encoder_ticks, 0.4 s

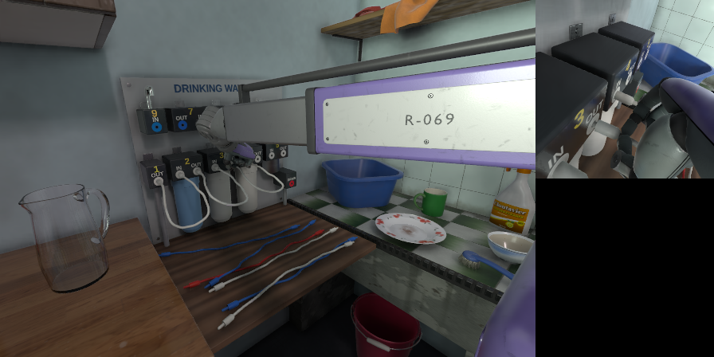R joints -9 87 199 -47 -70 111, 831 -14 243, 44 -4 -90, 9 -99 9, 0, tips 17 39 104, 20 53 103, 7 33 70, -8 28 64, -17 31 56. Torso joints 708. Base. Camera 128 370 462, 77 -56 -31, -60 -80 -3
1950,3033,199,1518,1251,3317,0,17,39,104,20,53,103,7,33,70,-8,28,64,-17,31,56,708,0,0,2048

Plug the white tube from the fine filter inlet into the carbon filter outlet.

1952,3032,210,1518,1255,3316,0,21,63,85,26,32,83,7,33,70,-9,29,63,-17,31,56,708,0,0,2048
